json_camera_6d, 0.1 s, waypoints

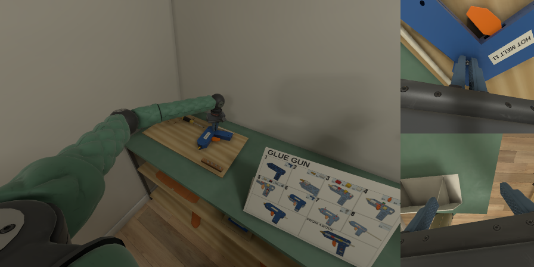R 723 58 407, 0 76 65, 94 22 -26, 110. L 98 -29 997, 0 76 65, -98 14 -16, 8. Base. Head 20 40. Camera 1480, -1 -76 -65
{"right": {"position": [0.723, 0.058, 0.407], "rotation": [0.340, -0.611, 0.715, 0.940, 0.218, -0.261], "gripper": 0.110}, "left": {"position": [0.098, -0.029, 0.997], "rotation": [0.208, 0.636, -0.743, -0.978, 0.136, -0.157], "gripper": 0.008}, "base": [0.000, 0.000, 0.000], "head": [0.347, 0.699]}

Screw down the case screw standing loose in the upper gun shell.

{"right": {"position": [0.723, 0.058, 0.407], "rotation": [0.340, -0.612, 0.714, 0.940, 0.217, -0.262], "gripper": 0.110}, "left": {"position": [0.097, -0.029, 0.997], "rotation": [-0.470, 0.575, -0.670, -0.883, -0.303, 0.359], "gripper": 0.007}, "base": [0.000, 0.000, 0.001], "head": [0.337, 0.701]}
